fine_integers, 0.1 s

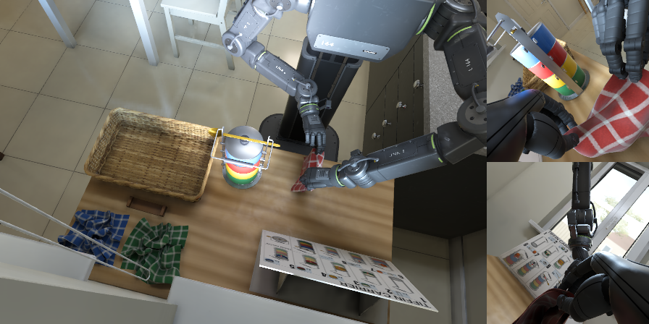R 312 0 130, 67 24 -71, 66 24 71, 0, tips 13 35 102, 19 48 104, 5 47 104, -9 36 47, -18 35 43. L 420 -4 114, 0 0 -100, 3 100 0, 1, tips 13 -35 103, 19 -48 104, 5 -48 104, -8 -36 47, -18 -35 43. Base. Camera 842 -171 1069, -42 -5 -91, -22 97 4
31172,-19,13000,14679,20887,8629,0,1345,3500,10243,1923,4768,10442,534,4744,10390,-889,3611,4687,-1819,3526,4293,42027,-392,11394,-546,-31402,16,61,1322,-3495,10296,1950,-4819,10432,476,-4813,10390,-843,-3612,4718,-1827,-3499,4281,0,0,0

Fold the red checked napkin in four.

31180,1864,12658,14673,20909,8621,12,1359,3792,10145,1886,4541,10363,521,4684,10324,-907,3631,4647,-1760,3518,4292,42038,1489,11032,-546,-31396,16,0,1347,-3900,10070,1897,-4510,10330,465,-4560,10274,-857,-3628,4700,-1794,-3517,4304,-4,-2,-1
